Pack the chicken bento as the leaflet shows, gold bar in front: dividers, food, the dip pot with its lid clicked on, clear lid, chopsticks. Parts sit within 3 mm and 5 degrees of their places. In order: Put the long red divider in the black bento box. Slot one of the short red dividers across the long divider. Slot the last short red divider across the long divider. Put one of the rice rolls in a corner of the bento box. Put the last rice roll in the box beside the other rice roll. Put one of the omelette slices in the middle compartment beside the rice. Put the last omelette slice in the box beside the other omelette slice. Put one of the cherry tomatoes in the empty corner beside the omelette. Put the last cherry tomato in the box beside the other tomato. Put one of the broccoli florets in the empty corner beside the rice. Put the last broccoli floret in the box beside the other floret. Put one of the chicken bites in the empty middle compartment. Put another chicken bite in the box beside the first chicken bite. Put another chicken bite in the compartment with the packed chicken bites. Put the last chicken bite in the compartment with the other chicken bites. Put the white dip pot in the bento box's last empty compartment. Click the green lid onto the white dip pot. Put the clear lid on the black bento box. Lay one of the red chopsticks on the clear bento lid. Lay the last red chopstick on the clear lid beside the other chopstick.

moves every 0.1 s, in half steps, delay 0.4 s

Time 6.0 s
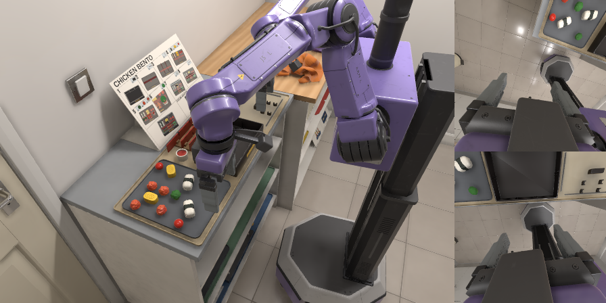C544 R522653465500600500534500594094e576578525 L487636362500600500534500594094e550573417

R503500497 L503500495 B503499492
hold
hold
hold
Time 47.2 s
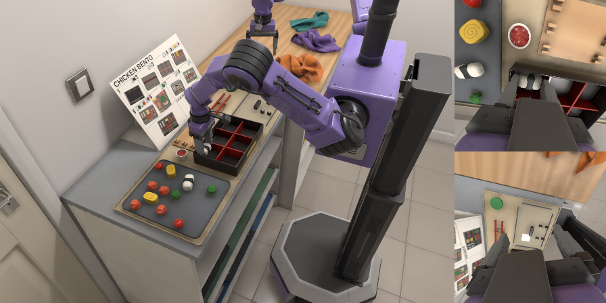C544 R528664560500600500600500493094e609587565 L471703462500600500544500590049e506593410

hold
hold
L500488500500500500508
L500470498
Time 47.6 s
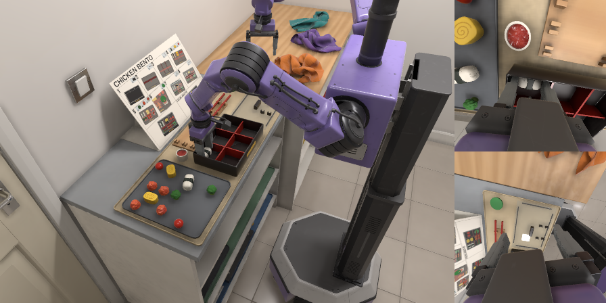C544 R528663560500600500600500493094e609587565 L470707462500600500544500590049e505594411

L499440498500496500500e519476474
L497420489500494500500
L485424459500486500500
L472444423500478500500
L461480393500472498500
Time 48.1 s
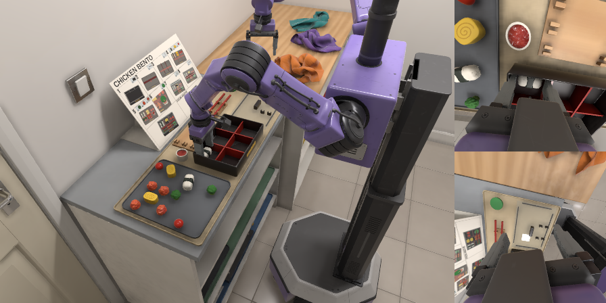C544 R527664560500600500600500493094e609587565 L470704462500600500544500590057e505594411

L454510379500468498500e501504430
L454534379500468500500e493514438
L456544386498470500500e488520448
L466546407498476500500
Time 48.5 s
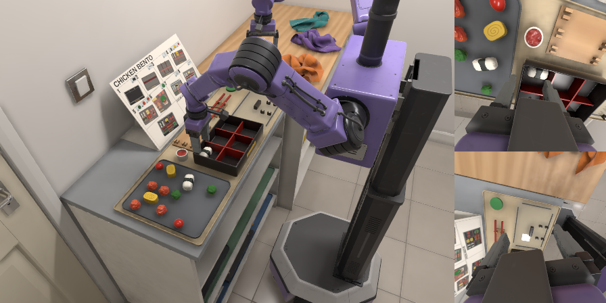C544 R528663560500600500600500493094e609587565 L468693455500600500536500593057e510589404

L474540430498480500500
L486528457
hold
L496504493500498502500
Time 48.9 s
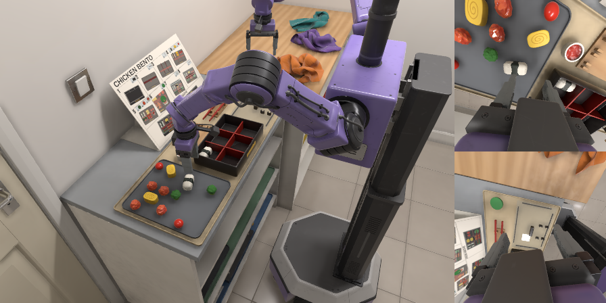C544 R527663560500600500600500493094e609587565 L460698436501600501520499598057e509590393

hold
hold
hold
L500500500500500500511
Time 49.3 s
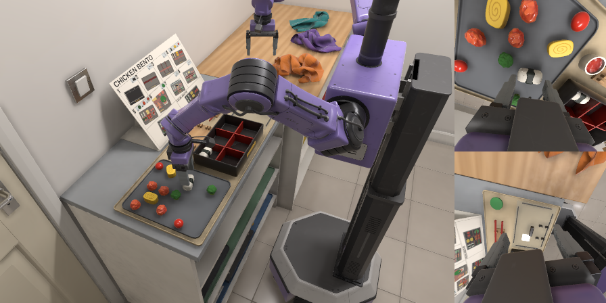C544 R527664560500600500600500493094e609587566 L458702429501600500513500599057e508592390

hold
hold
hold
L500504500
L500510500
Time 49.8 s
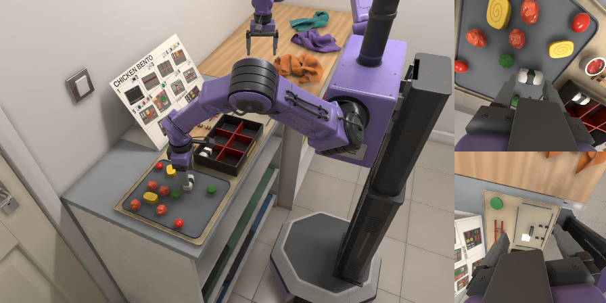C544 R528664560500600500600500493094e609587565 L458702429500600500513500599058e508592390

L500516500
L500520500
L500522500
L500522500
L500518500
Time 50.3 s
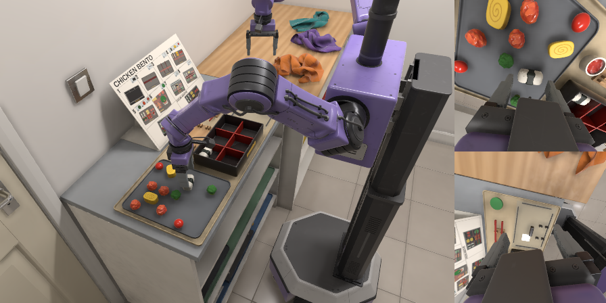C544 R528663560500600500600500493094e609587565 L458703429500600500513500599068e507593390

hold
hold
hold
hold
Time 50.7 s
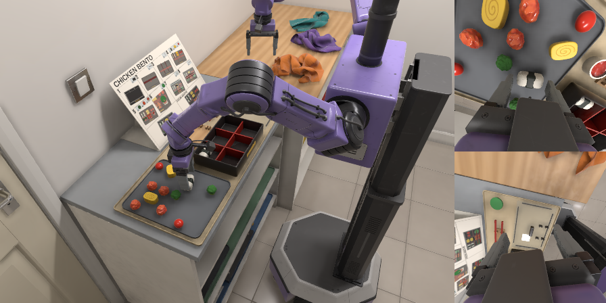C544 R528664560500600500600500493094e609587565 L457706429500600500513500599068e506594391

L502500500500500500480
hold
hold
hold
hold
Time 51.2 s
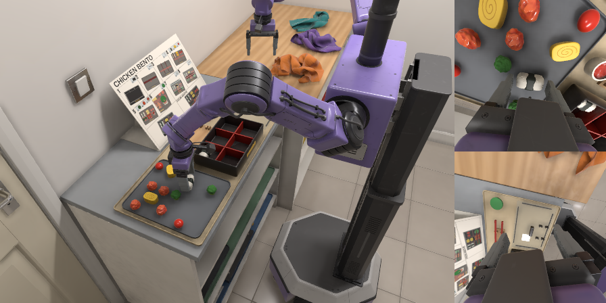C544 R528663560500600500600500493094e609587565 L457708429500600500513500599068e505595391

hold
L500488500
L500468500
L501438502500504500500
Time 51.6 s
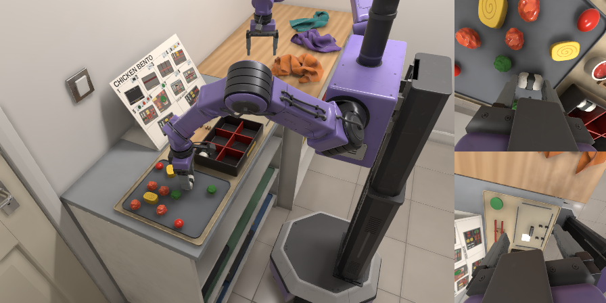C544 R528663560500600500600500493094e609587565 L458707429500600500513500599051e505595391

L508412510500510500500e537466476
L521406530500516500500e541462484
L542418556500522500500e537464501
L558446581500526500500e527468525
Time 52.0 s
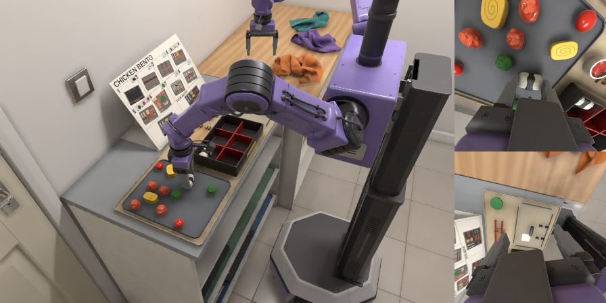C544 R527664560500600500600500493094e609587565 L458705429500600500513500599050e506594391

L566474597498528500500e515476541
L571498602498526500500
L570512600500526500500
L563520586500522500500
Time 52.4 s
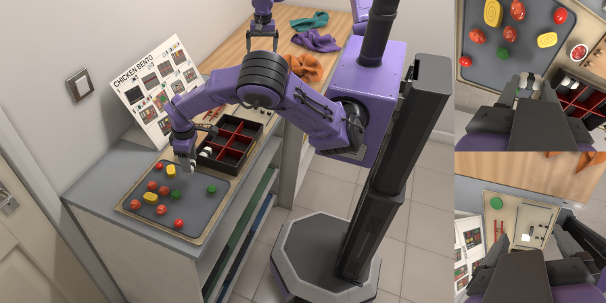C544 R528663560500600500600500493094e609587565 L462691434500600501522500598050e512588389

L551524568502520500500
L536520546
L520514526502508499500
hold
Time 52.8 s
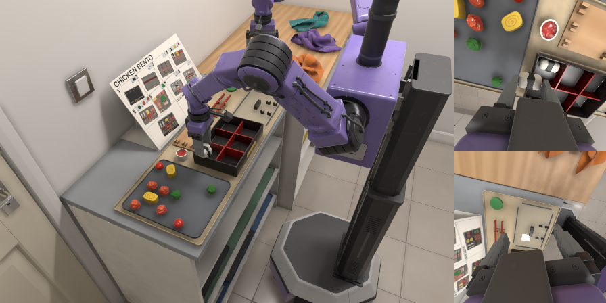C544 R528664560500600500600500493094e609587565 L473690451500600499536501593050e514585397

hold
L500500500500500500500
hold
hold
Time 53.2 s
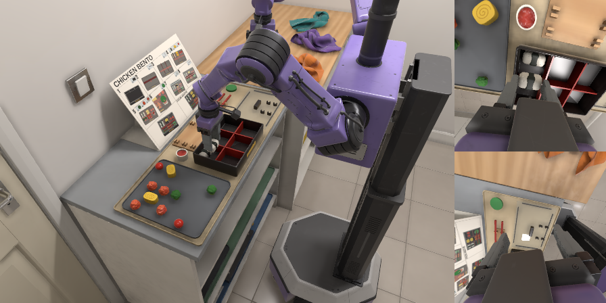C544 R528664560500600500600500493094e609587565 L478693458500600500543500590050e514585404

L502508500
L502520500
L502536500
L500548500e478522515
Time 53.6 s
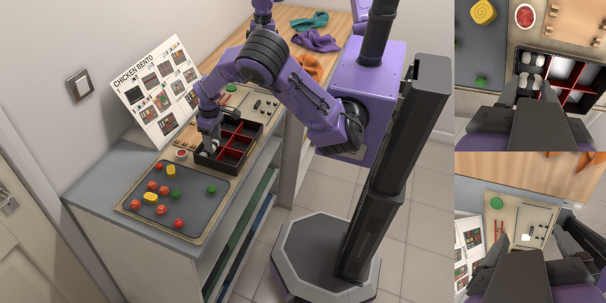C544 R528663560500600500600500493094e609587565 L478693458500600500543500590050e513585404

L500554500
L500556500
L500546500
L500532500
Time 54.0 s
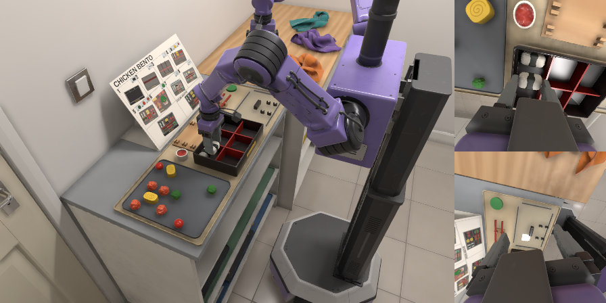C544 R528663560500600500600500493094e609587565 L479697458500600500543500590050e512586405

L500518500
hold
hold
hold
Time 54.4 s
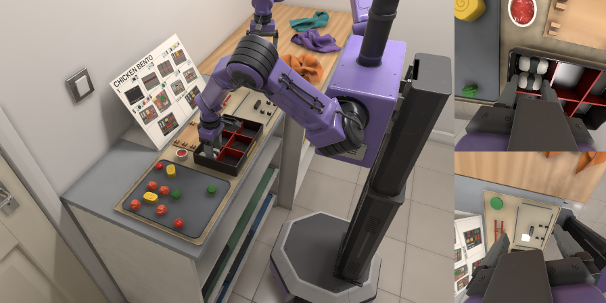C544 R527664560500600500600500493094e609587565 L478705458500600500543500590050e509590408

L500488500500500500507
L500472500
L500444500500498500500
L497424497500492500500
L476420490500480500500
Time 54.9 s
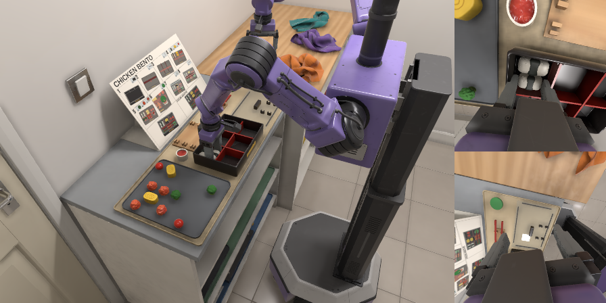C544 R528663560500600500600500493094e609587565 L478707458500600500543500590050e508590409

L452428480500468500500e516484471
L427454469500460498500
L410480463500456498500
L401500459500454500500
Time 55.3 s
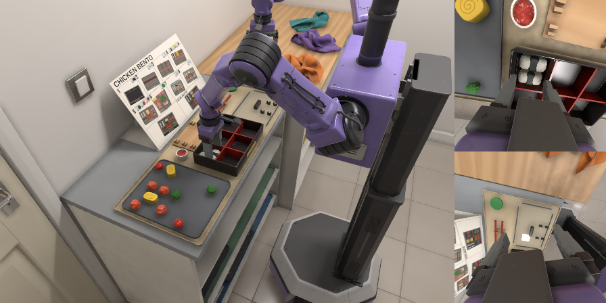C544 R527664560500600500600500493094e609587565 L478700458500600500542500591057e511587407

L399508460498452500500
L399512460498452500500
L401518461500454502500
L408534463500454502500
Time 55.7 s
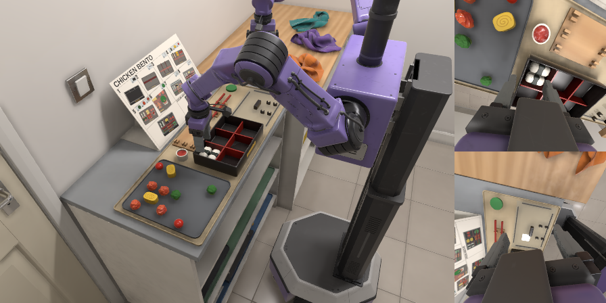C544 R528663560499600500600500493094e609587565 L469691454500600500523500597057e512586402

L419550467500456502500
L446560478500468502500e464550512
L470558488e473542508
L489542495e485526502
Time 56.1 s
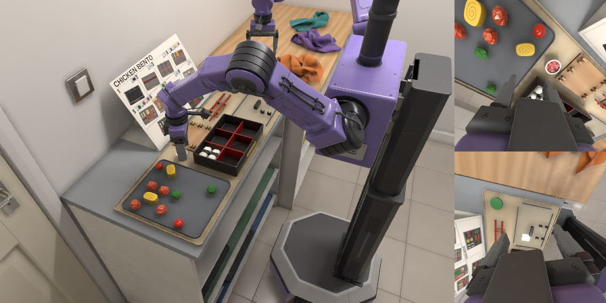C544 R528663560499600500600501493094e609587565 L452693448501600500497500600057e507592404

Le493512502
hold
hold
hold
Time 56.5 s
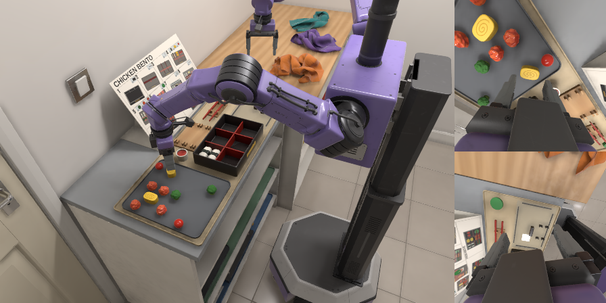C544 R527664560500600500600500493094e609587565 L442701444501600500477501597057e501600407

L500508498
L500516498502500499500
L500528498
L500534498
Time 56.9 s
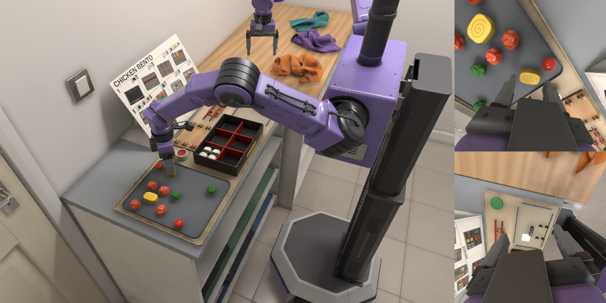C544 R528663560500600500600500493094e609587565 L441704444500600500477500597057e500601407

L500534498
L500526500
L500516500
L500508500
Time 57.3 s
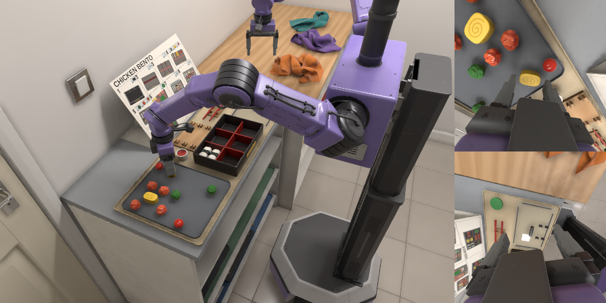C544 R528664560500600500600500493094e609587565 L441706443500600500477500597057e499602407

hold
hold
hold
L500500500500500500480
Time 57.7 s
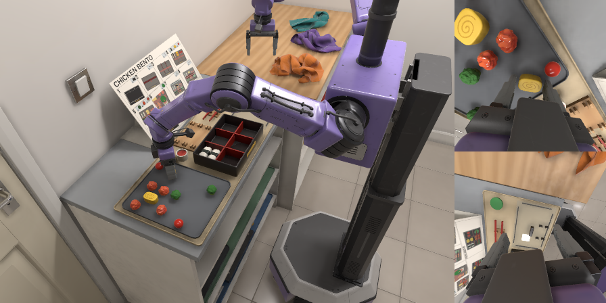C544 R527664560500600500600500493094e609587565 L441711443501600501477500597057e498605408

hold
hold
hold
hold
hold
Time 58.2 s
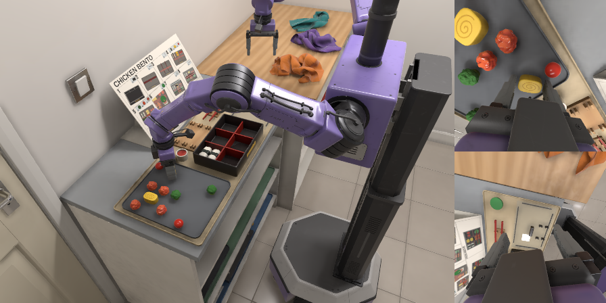C544 R528664560500600500600500493094e609587565 L441711443501600501477500597049e498605408

L500486500
L500460500500500500497
L505428503500504500500
L512400511500514500500
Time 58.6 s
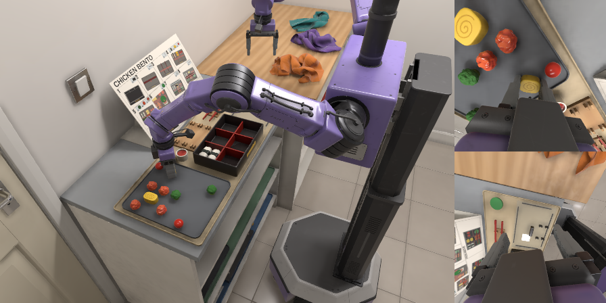C544 R528663560500600500600500493094e609587565 L441711443501600501477500597039e498605408

L532400531500524500500
L558422556498536500500
L583454579498544500500e532458514
L596480594498550500500e527468525
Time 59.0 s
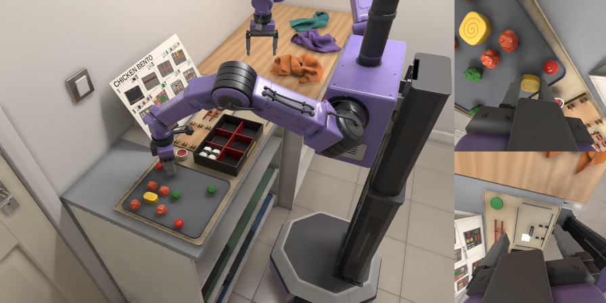C544 R527664560500600500600500493094e609587565 L441706443500600501477499597038e499602407

L601496600500550500500e523476533
L603502600500550500500e521482540
L601506598500550500500e518488544
L599508597500548500500e515494547
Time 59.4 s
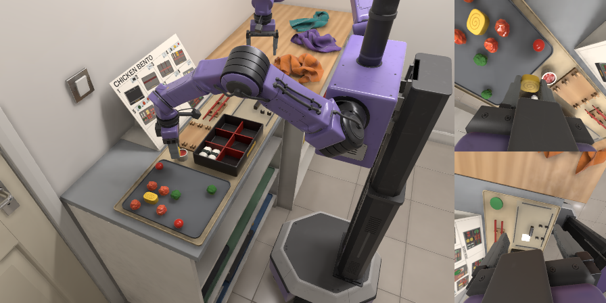C544 R528663560500600500600500493094e609587565 L449693451500600500494500600038e505593407

L590512586500544500500
L575516572500536500500
L552514548500526500500
L528510528
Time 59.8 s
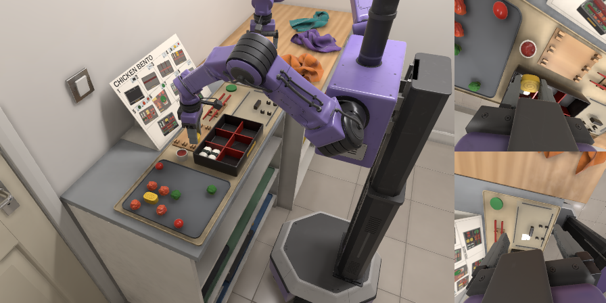C544 R528664560500600500600500493094e609587565 L465692467500600500522500598038e509590413

L512504511
hold
hold
hold
